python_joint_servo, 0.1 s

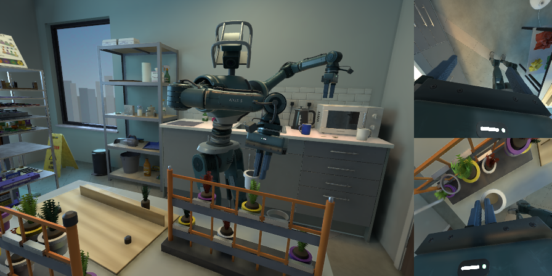R joints 87 63 -90 92 79 -94 113, 477 -411 251, -2 -20 -98, -100 -9 4, 9. L joints -21 124 33 89 122 -97 18, 419 405 485, 0 0 -100, 0 -100 0, 110. Torso joints 483. Base. Camera 759 -928 482, -68 70 -22, 71 70 3
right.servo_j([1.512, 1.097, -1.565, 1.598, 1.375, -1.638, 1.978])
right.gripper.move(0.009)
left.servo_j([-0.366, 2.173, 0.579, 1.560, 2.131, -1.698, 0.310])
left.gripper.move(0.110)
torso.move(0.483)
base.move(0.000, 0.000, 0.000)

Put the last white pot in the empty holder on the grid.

right.servo_j([1.512, 0.956, -1.551, 1.374, 1.323, -1.594, 1.760])
right.gripper.move(0.006)
